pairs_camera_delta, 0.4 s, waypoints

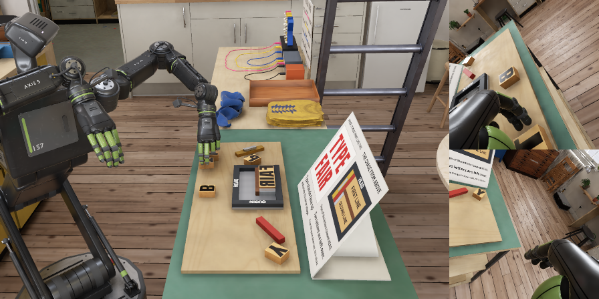R -302 7 1201, 3 88 47, 65 34 -68, 96, tips 15 -12 123, 21 106 124, 4 106 125, -13 107 122, -28 104 102. L -69 26 1607, 2 88 47, -5 -47 88, 40, tips 15 -19 124, 24 -74 126, 6 -75 126, -10 -40 66, -22 -39 60. Base. Camera 828, -3 -88 -47

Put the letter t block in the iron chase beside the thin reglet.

R: position x=+0 y=+0 z=+0 thumb thumb_x=+0 thumb_y=+0 thumb_z=+0 | L: position x=+0 y=+12 z=+7 rotation rx=+0.0 ry=+0.1 rz=+0.0 grip=+1 thumb thumb_x=+0 thumb_y=+0 thumb_z=+0 ring ring_x=+0 ring_y=+0 ring_z=+0 little little_x=+1 little_y=+0 little_z=+0 | base forward=+0 left=+0 turn_left=+0.0
